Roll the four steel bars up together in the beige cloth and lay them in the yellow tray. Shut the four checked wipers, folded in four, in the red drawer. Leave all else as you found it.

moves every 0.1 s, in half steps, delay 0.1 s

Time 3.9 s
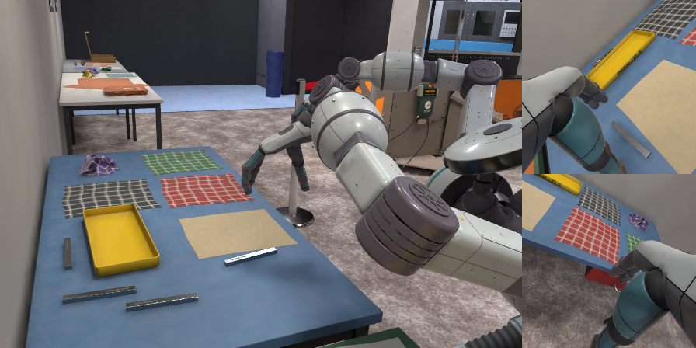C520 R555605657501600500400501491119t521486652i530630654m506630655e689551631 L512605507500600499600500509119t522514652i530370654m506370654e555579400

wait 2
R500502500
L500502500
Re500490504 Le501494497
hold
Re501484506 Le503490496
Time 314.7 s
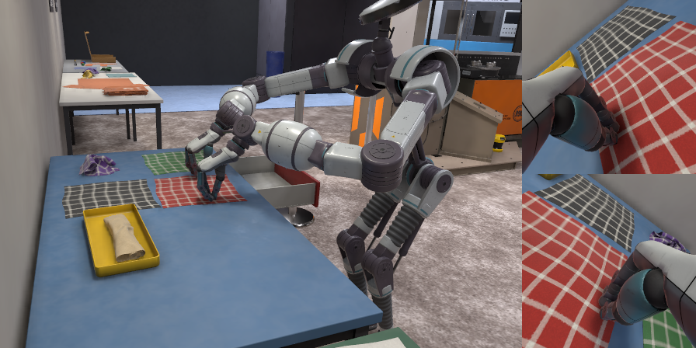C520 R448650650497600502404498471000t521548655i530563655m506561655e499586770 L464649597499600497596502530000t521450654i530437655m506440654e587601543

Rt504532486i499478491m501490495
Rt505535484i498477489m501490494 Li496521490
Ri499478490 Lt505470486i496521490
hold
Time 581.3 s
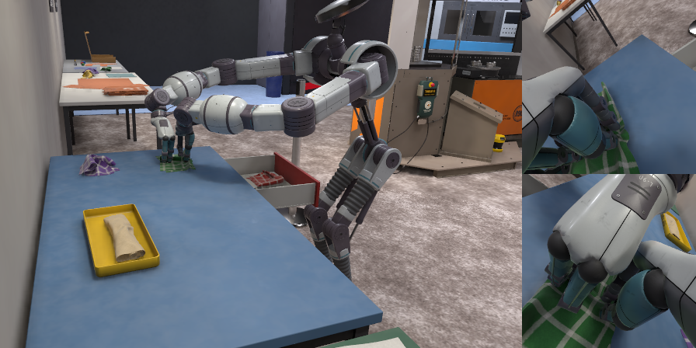C520 R410650694498600498536499407000t521546653i528564655m505560654e460571806 L427649700498600500536501407000t520456653i532438655m506437654e536587630

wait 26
R496502500e500492500 L501506497
R496494500 L501498497
R496488500 L500492500t505467487
R498484501 L500486500m501511494e498486496
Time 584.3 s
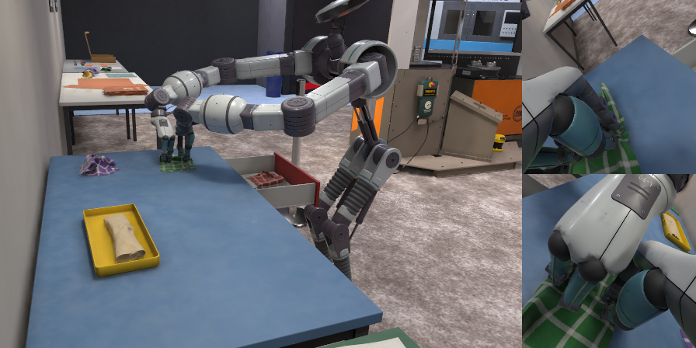C520 R409649694498600498536499407000t521547653i528564655m505560654e460569807 L427648699498600500536501407000t520456653i532438655m506437655e536586630

R500480500 L503482501
R500480500 L503480501
R500482500 L500482500
R499482498 L499482498t506467486
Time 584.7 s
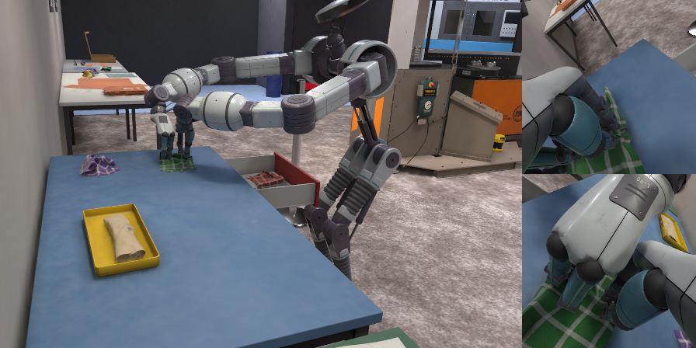C520 R409645694498600498536499407000t521547653i528564655m505560654e459567808 L427644700498600500536501407000t520455653i532438655m505437654e536583629

R499482498 L500484500
R500482500 L500484500
R501482502 L501482502
R500484500 L503482501
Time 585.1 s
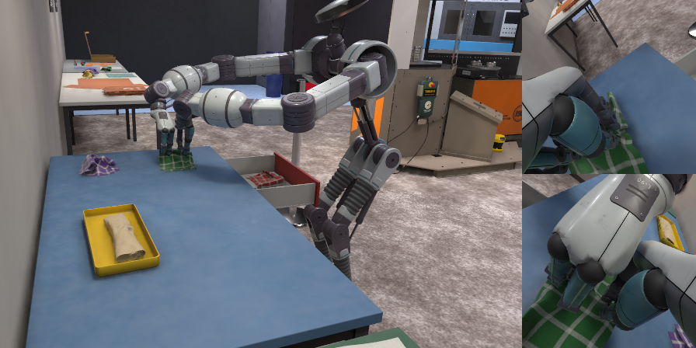C520 R409641694498600498536499407000t521547653i528564655m505560654e459565808 L427640699498600500536501407000t520455653i532438655m505437654e536582629

R500484500e497482499 L502484499499500498500
R500482500503500501500e497482499 L500484500
R498482501e500486500 L500482500
R500484500500500500500 L500482500
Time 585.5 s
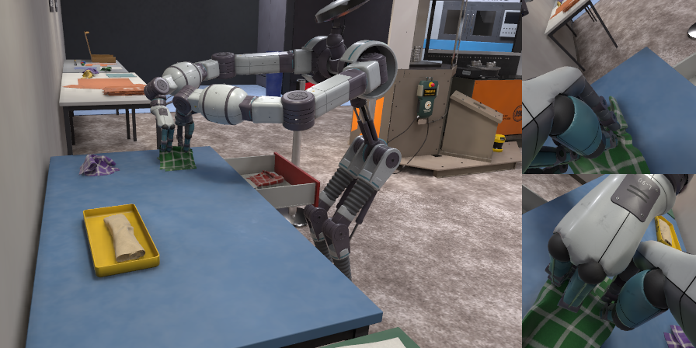C520 R409637694498600499536500407000t521547653i528564655m505560654e459562809 L427637700499600500536500407000t520455653i532438655m505437654e535580628

R500488500
hold
hold
L500500500
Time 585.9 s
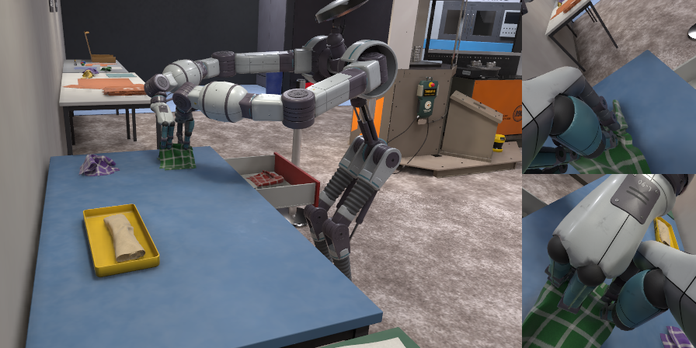C520 R410635694498600499536500407000t521547653i528564655m505560654e459561809 L427635700499600500536500407000t520455653i532438655m505437654e535579628

hold
hold
hold
R500488500 L500488500
R500474500 L503474501
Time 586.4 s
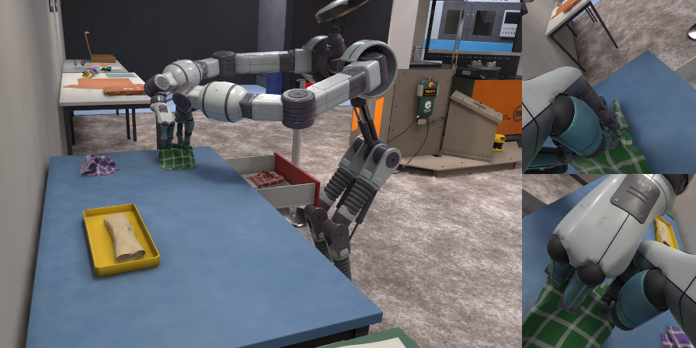C520 R410634694498600499536500407000t521547653i528564655m505560654e459561809 L427634700499600500536500407000t520455653i532438655m505437654e535579628

R501466502 L503466501
R503468501 L503468501e499478494
R501468502 L503468501
R500468500e499478503 L503468501
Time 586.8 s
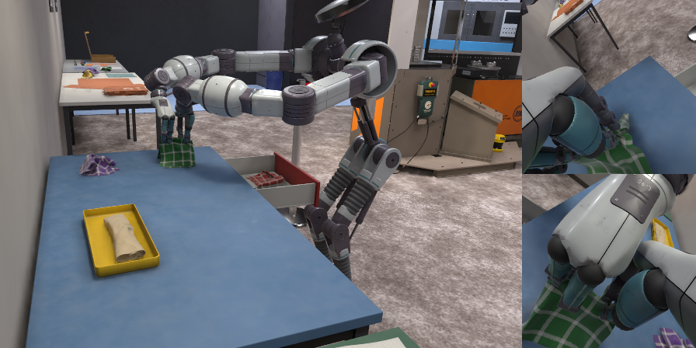C520 R410627694498600499536500407000t521547653i528564655m505560654e458558810 L427627700498600500536500407000t520455653i532438655m505437654e535575627

R502470499e500476500 L503470501
R502468499 L503468501
R504468503 L504468503
R506470508 L508470507
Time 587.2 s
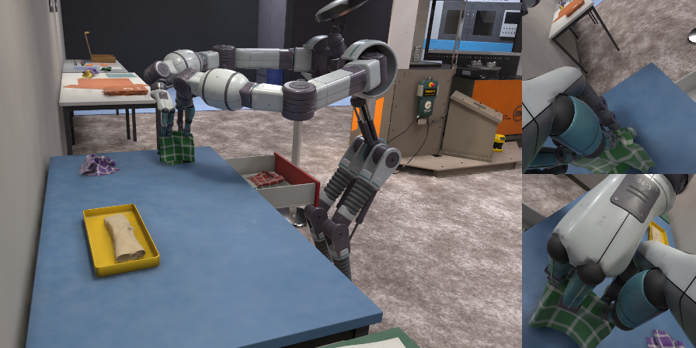C520 R410620694498600499536500407000t521547653i528564655m505560654e458553811 L428620700499600500536500407000t520455653i532438655m505437654e535571627

R510470513501500502500 L512468512
R514468515 L517468516501500502500
R518466518503500501500 L518470520
R518468520e502472528 L518470520
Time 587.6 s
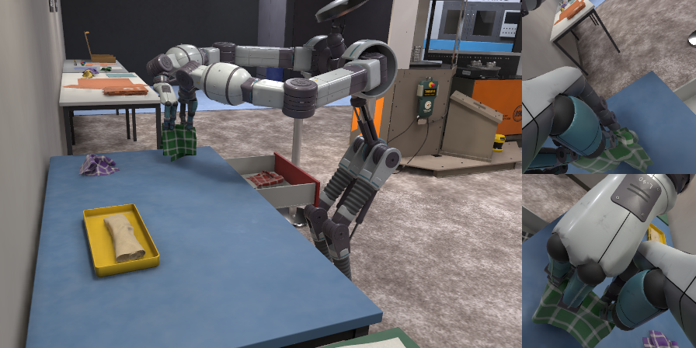C520 R413614698497600500536501407000t521547653i528564655m505560654e459549817 L431613704498600500536501407000t520455653i532438655m505437654e536569625

R523480529 L524480526e506484490
R528492535501500502500 L530492535500500500500e507490492
R530496539 L530496541
R530498541 L531498543501500502500
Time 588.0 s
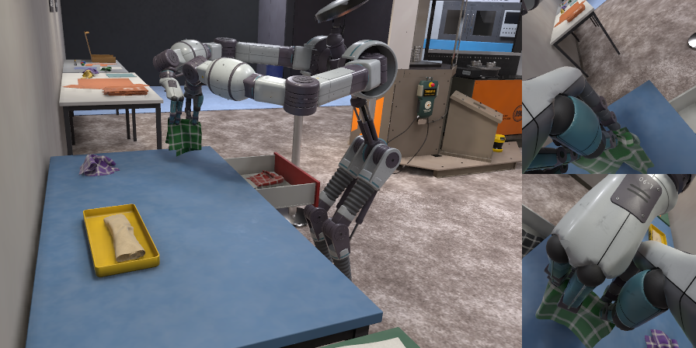C520 R419611705495600500536502407000t521547653i528564655m505560654e460545826 L436610710497600500536501407000t520455653i532438655m505437654e537567624

R529500542502500499500 L530498541
R527498538 L528498535
R517500523 L519498522
R506502508 L508500507
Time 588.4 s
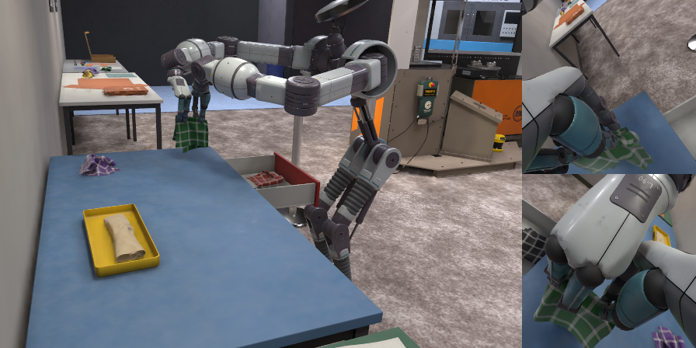C520 R424610712495600501536503407000t521547653i528564655m505560654e461545836 L442610718496600500536501407000t520455653i532438655m505437654e537567624

hold
hold
hold
R500500500501498502500
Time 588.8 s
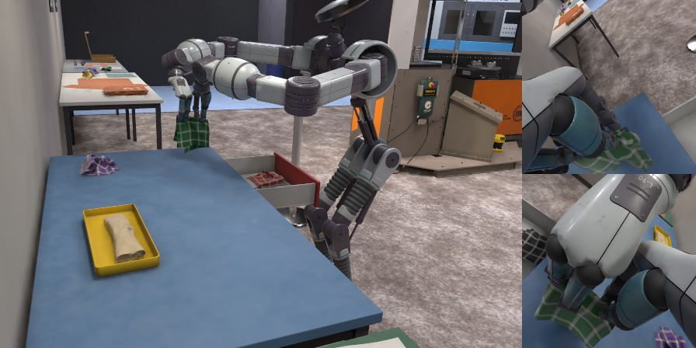C520 R424610712495600501536503407000t521547653i528564655m505560654e461545836 L442610718497600500536501407000t520455653i532438655m505437654e537567624

hold
R500500500500500500500
R498500501
hold
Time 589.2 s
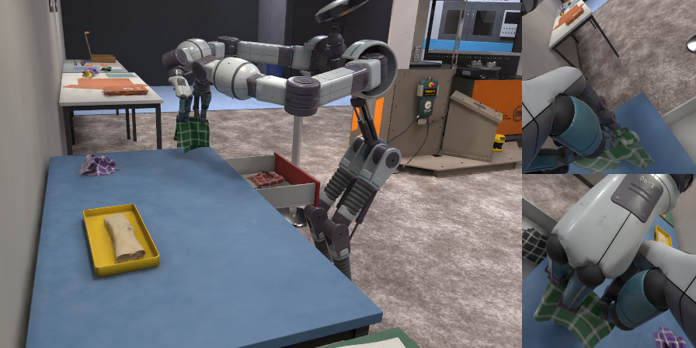C520 R424610712495600501536503407000t521547653i528564655m505560654e461545835 L442610718497600500536501407000t520455653i532438655m505437654e537567624

hold
hold
hold
hold
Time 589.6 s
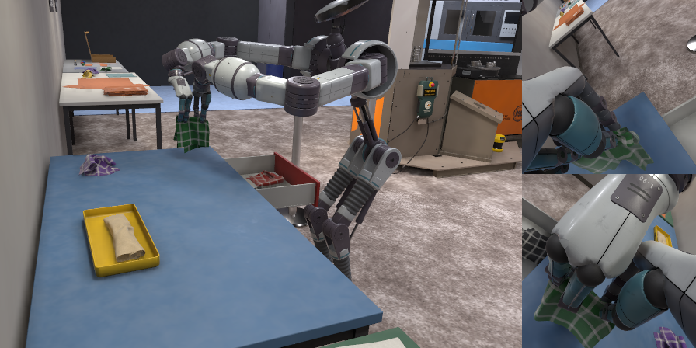C520 R424610712495600501536503407000t521547653i528564655m505560654e461545835 L442610718497600500536501407000t520455653i532438655m505437654e537567624

hold
hold
hold
hold
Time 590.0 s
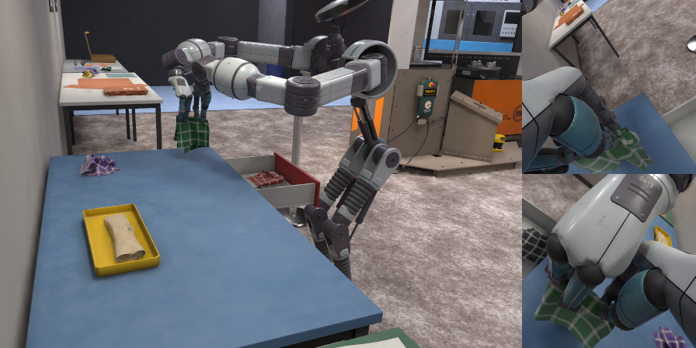C520 R424610712495600501536503407000t521547653i528564655m505560654e461545835 L442610718497600500536501407000t520455653i532438655m505437654e537567624

hold
hold
R514500524501500502500e507492528 L515500526
R528500549e516488557 L528500551499500503500e495492503
R534498563500500504500e521490568 L537498564e492490506
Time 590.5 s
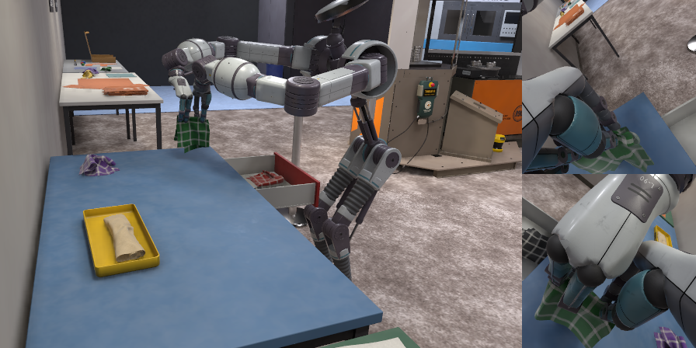C520 R426611716494600502536504407000t521547653i528564655m505560654e462544841 L444610721497600500536501407000t520455653i532438655m505437654e536567624

R534496563e523492567 L537494564500500504500e494490505
R535502561501500502500e523494562 L536500562
R535502559503500501500 L535502559499500503500
R532500558502498504500 L534502557499500503500
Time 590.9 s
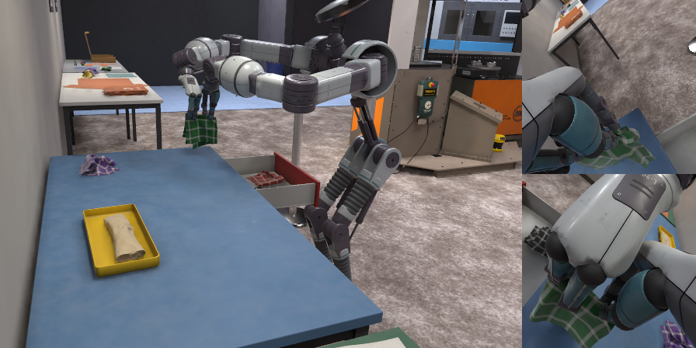C520 R433610729491600502536505407000t521547653i528564655m505560654e467542856 L451609735494600499536502407000t520455653i532438655m505437654e534565626

R535502559 L537502560501500502500
R535498559501500502500 L536498562502500504500
R535500559502500504500e531494556 L536500558
R537504549502500504500 L538504548500500504500
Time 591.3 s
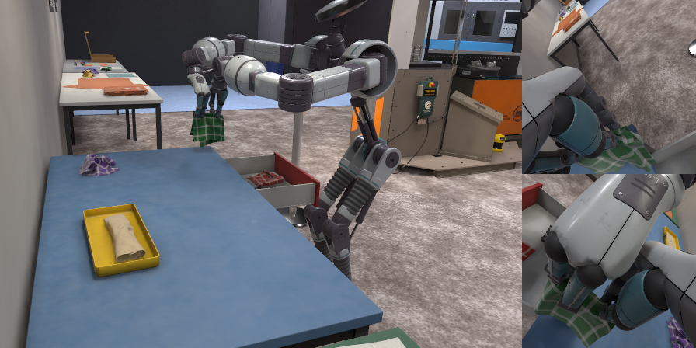C520 R440611742489599503536506407000t521547653i528564655m505560654e474542869 L458610748492600499536502407000t520455653i532438655m505437655e531565630

R540506538502500504500 L541506540500500504500
R541510536504500503500 L544508537500500504500e492498506
R540508537502498504500e525498539 L541508536e492498506
R540508537502498504500 L542506538500500504500e491502509
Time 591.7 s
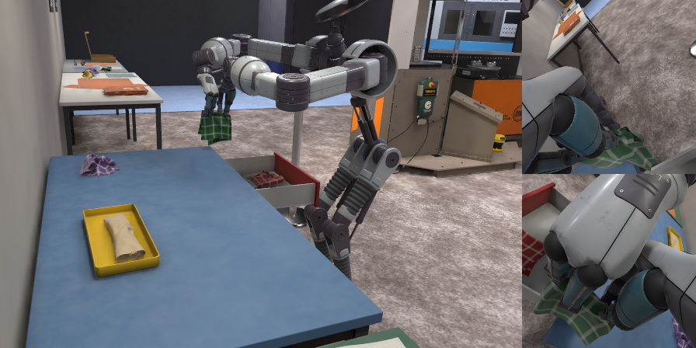C520 R448612751486599504536509407000t521547653i528564655m505560654e480543879 L466612757488599499536503407000t519455653i532438655m505437655e529565631

R540506537503500505500 L542506538500500504500e492504511
R542510538503500505500 L542510538500500504500e489504514
R541506536503500505500 L542508538500500504500
R541510536502498504500 L542508538500500504500
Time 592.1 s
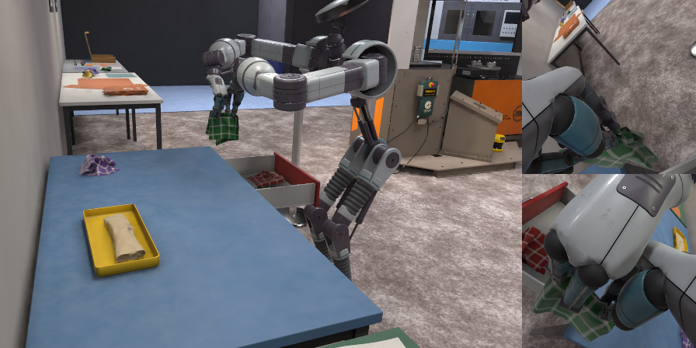C520 R458614760481598505535512407000t521547653i528564655m505560654e486543887 L475613766485599498536504407000t519455653i532438655m505437655e526566634

R539510535502498504500 L541508536
R532516529504500503500 L534514530502500504500
R522522523504500505500 L525520524
R511530515504500505500t504532486 L513528514501500502500
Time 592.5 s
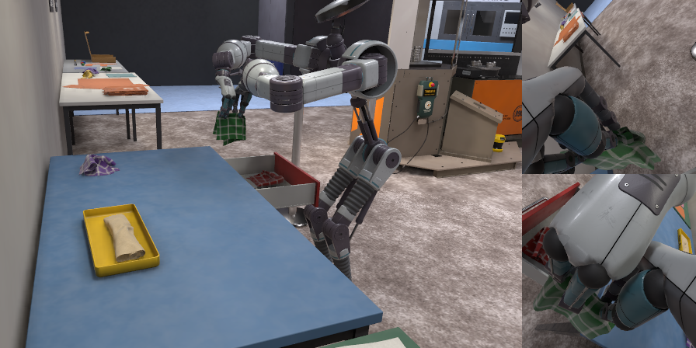C520 R464616766478597506536514408000t521547653i528564655m505560654e491545894 L482616772482598499536505407000t519455653i532438655m505437655e524570637

R503534507506500504500 L506534508501500502500
R500536504505500502500e495502494 L503538505501500502500
R499536503505498502500e492502493 L501536506502500504500
R499536503504498505500e492502493 L501534506
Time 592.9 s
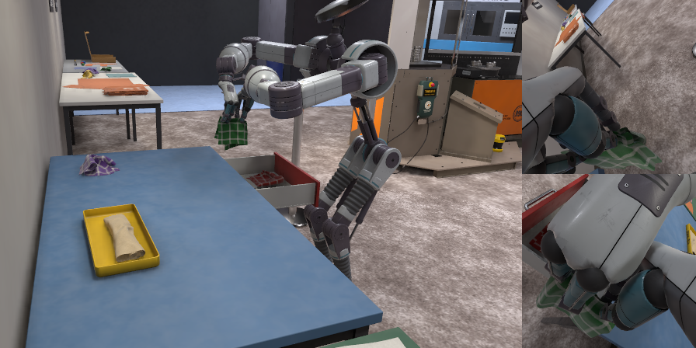C520 R465623768476597510535518408000t521547653i528564655m505560654e491546893 L483623774481598499536506407000t519455653i532438655m505437655e525575638

R499540503506500504500 L504540503
R494530496506500504500 L497530499502500504500e509518496
R495536494505500502500 L496536495503500501500
R492536493506500504500 L495536494503500501500
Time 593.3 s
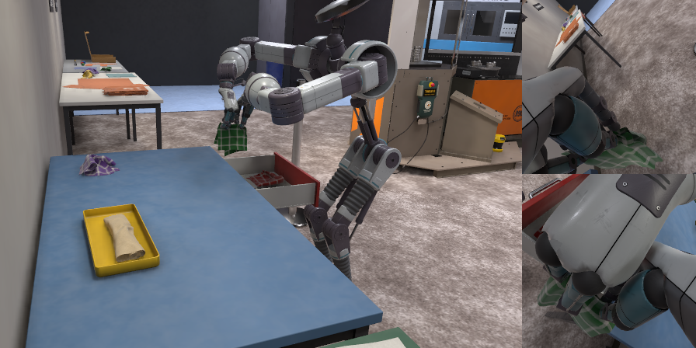C520 R465631769474596514535523409000t521547653i528564655m505560654e488547890 L482630775479598500536508407000t519455653i532438655m505437655e526580638

R492536493506500504500 L495538494
R492536493505500502500 L495536494503500501500
R494536492504500503500 L495534494
R495536494504500505500 L497536493503500501500
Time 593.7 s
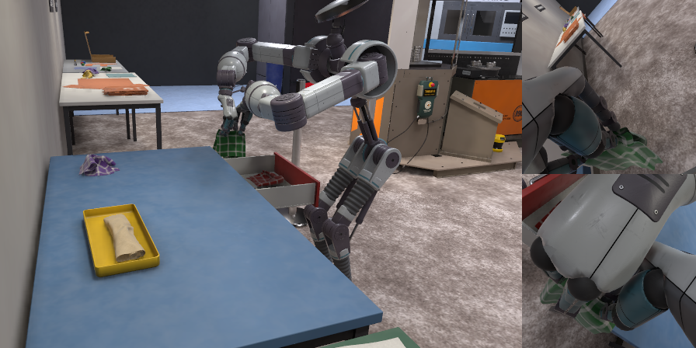C520 R464639767473594518535527410000t521547653i528564655m505560654e484549886 L481638773479598502536510407000t519455653i532438655m505437655e529586637

R494532492506500504500 L497536493
R496528486 L498530487
R500522480504500503500e477500471 L501522479501500502500e518506482
R504518476504500503500 L506518475e522502476
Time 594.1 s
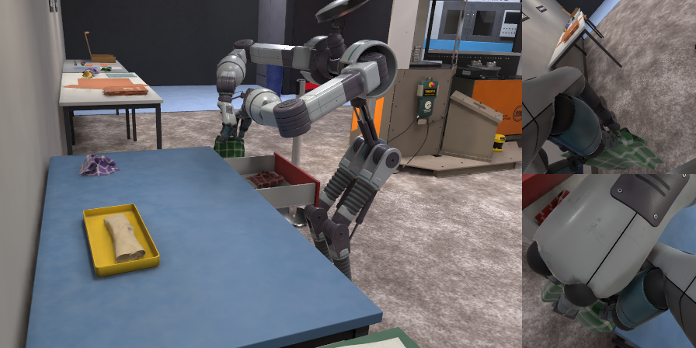C520 R463646765471593521534531411000t521547653i528564655m505560654e480551881 L480645771479598503536511407000t519455653i532438655m505437655e532590635

R505514473504498503500 L507514472
R505514473503498501500 L508516474502500499500
R503514474503500501500 L505516473
R502514472504500503500 L505516473501500502500
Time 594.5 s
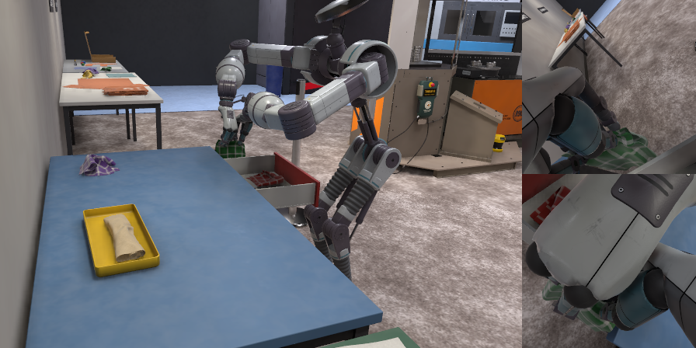C520 R465650759470592524534534412000t521547653i528564655m505560654e476552874 L482649765478598504535512407000t519455653i532438655m505437655e537590631

R502514472504500503500 L505516473501500502500
R505514473503500501500 L508516474
R505514473503500501500 L508514474
R507514472504500503500 L507514472502500499500
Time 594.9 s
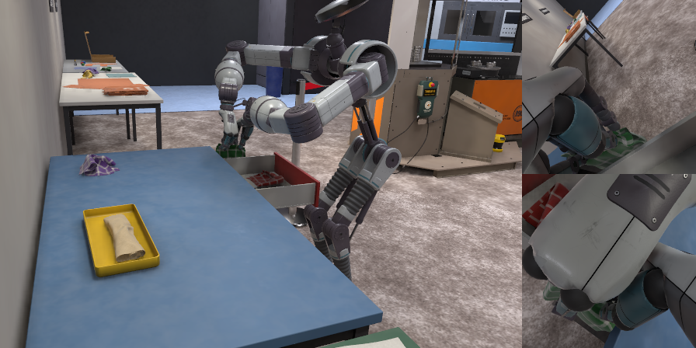C520 R466652754469591526534536413000t521547653i528564655m505560654e472553866 L483652760478597505535513407000t519455653i532438655m505437655e542591626

R508512474 L508512474
R505506482 L507508481
hold
R498500501500500500500
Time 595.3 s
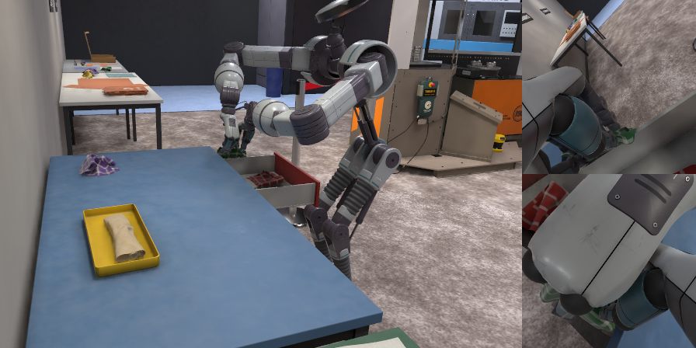C520 R467654750468591528533538414000t521547653i528564655m505560654e470554862 L484654756478597506535514407000t519455653i532438655m505437654e546591624

hold
hold
R503504488e492492484 L505504487
R508510474503500501500e484498466 L509510476501500502500
